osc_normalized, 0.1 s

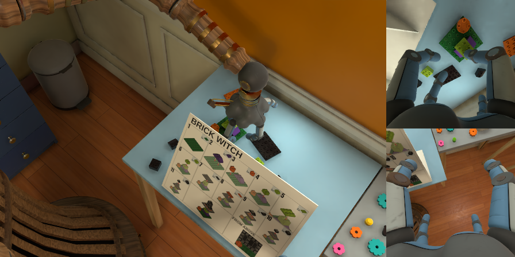R 646 -417 236, 49 9 -87, -36 -89 -29, 195, tips 0 -110 179, 109 0 179, 0 109 179, -109 0 179. L 747 136 75, 0 0 -100, -45 89 0, 62, tips 0 57 179, 47 0 179, 0 -24 178, -140 0 161. Base. Camera 460 -470 1198, 10 50 -86, 97 -22 -2

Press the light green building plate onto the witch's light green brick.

[0.000, 0.000, 0.000, 0.000, 0.000, 0.000, -1.00, 0.000, 0.000, 0.000, 0.000, 0.000, 0.000, 0.000, 0.000, 0.000, 0.000, 0.000, 0.000, -0.003, 0.000, -0.020, 0.000, 0.000, 0.000, 0.36, 0.000, 0.000, 0.000, 0.000, 0.000, 0.000, 0.000, 0.000, 0.000, 0.000, 0.000, 0.000, 0.000, 0.000, 0.000]
